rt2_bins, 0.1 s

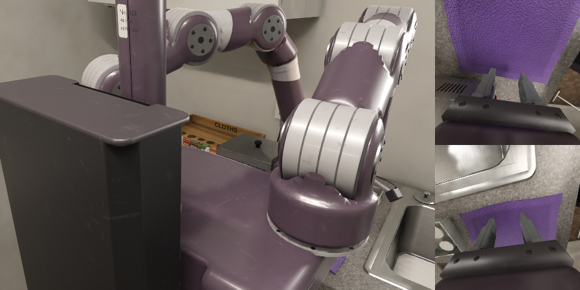R 470 -154 51, -1 0 -100, -100 4 1, 51. L 467 17 59, -1 1 -100, -100 3 1, 50. Base. Camera -341 -300 579, 76 51 -40, 58 -81 5

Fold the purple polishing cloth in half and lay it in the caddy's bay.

0 129 128 127 126 129 129 116 129 128 125 128 128 128 119 128 128 128
